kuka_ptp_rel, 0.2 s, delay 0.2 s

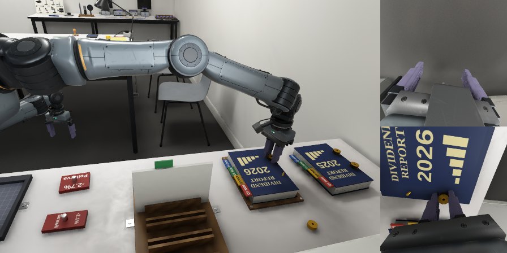R joints -65 109 -47 35 44 55 -161, 202 -884 806, 0 0 -100, 84 54 0, 25. L joints 16 -8 -22 81 -6 -99 29, 490 44 635, 0 0 -100, 0 -100 0, 94. Torso joints 291. Base. Camera -473 -604 1310, 86 2 -52, 5 -100 5

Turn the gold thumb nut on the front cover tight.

R: PTP_REL {A1 4.84, A2 0.77, A3 -0.04, A4 3.38, A5 -8.49, A6 1.06, A7 15.58}
R: GRIP(0.0)
L: PTP_REL {A1 0.05, A2 -0.03, A3 -0.01, A4 -0.06, A5 0.01, A6 0.02, A7 0.01}
